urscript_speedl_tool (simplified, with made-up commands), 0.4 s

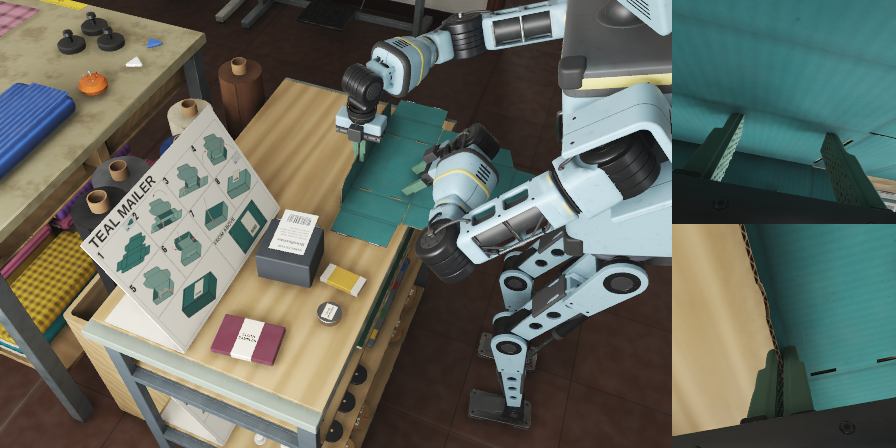R 58 1007 1115, 0 100 0, 92 0 -38, 3. L 188 1047 1070, -60 76 25, -39 0 -92, 70. Base. Camera 1895, 0 75 66, 100 0 0

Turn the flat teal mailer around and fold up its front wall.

right: speedl(in_tool([0.000, -0.001, 0.001, 0.02, 0.00, 0.00]), a=5)
right: rq_move(163)
left: speedl(in_tool([0.000, 0.000, 0.000, 0.00, 0.00, 0.00]), a=5)
left: rq_move(93)
set_base([0.000, 0.000, 0.000])
